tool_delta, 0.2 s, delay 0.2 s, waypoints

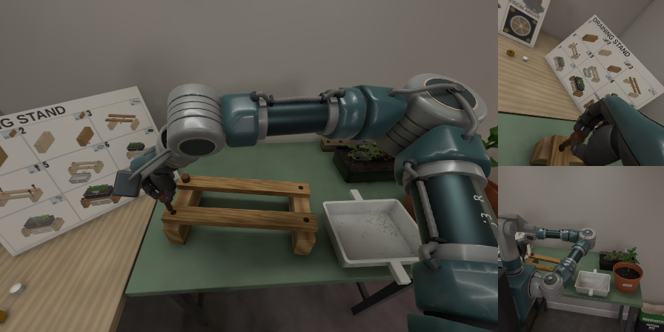R -179 316 251, -5 100 2, -91 -6 41, 12, tips 15 34 124, 21 62 125, 3 61 126, -13 56 122, -28 58 110. Base. Head -3 43. Camera 476, 0 68 73, 100 0 0

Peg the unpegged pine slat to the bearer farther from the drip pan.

R498494513500500500488t501520492i498487496m501491496r500501500l500501500 B500500500 E501500
